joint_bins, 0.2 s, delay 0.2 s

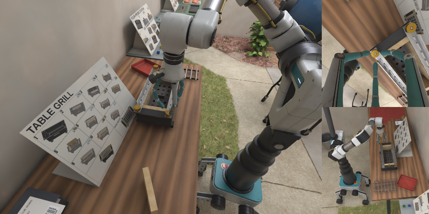R joints 133 3 -107 102 126 -71 146, 471 146 1019, 0 0 -100, 51 -86 0, 38, tips 0 -25 200, 22 12 199, -22 13 200. Torso joints 293. Base. Camera 362 583 1462, 22 -68 -70, -94 -34 3

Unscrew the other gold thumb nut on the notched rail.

128 128 128 128 128 128 128 56 128 128 128 128 128 128 128 128 128 128 128 128 128
